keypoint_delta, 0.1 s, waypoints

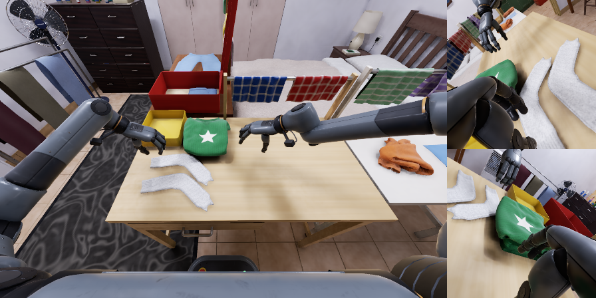R 121 474 422, -13 99 6, -88 -14 45, 83, tips 17 -3 124, 28 96 126, 6 97 124, -17 97 121. L -286 483 394, 4 100 1, -99 4 -14, 37, tips 17 -20 124, 26 -73 125, 6 -73 125, -15 -74 121. Base. Head 0 50. Camera 1350, 0 77 64, 100 0 0

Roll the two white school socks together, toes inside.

R468499477498498497514505499t500504500i500498498m500495500r500495500 L500500500495500499504500501t500500500i500499500m500499500r500500500 B500501500
